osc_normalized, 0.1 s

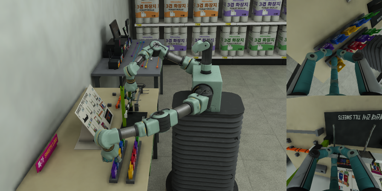R 525 -74 163, 5 -21 -98, 46 87 -17, 6, tips 0 -6 145, 5 2 145, -19 11 146. L 496 558 132, 3 -49 -87, 5 -87 49, 15, tips 0 16 146, 13 -7 146, -13 -8 146. Base. Camera 128 1670 1052, 16 -89 -44, -99 -16 -3

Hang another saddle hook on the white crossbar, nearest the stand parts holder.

[0.000, 0.000, 0.000, 0.000, 0.000, 0.000, 0.86, 0.000, -0.074, 0.061, 0.081, 0.043, 0.099, -0.092, 0.049, 0.087, 0.007, -0.008, -0.011, 0.000, 0.000, 0.000, 0.79, 0.000, 0.000, 0.000, 0.000, 0.000, 0.000, 0.000, 0.000, 0.000, 0.000, 0.000, 0.000]
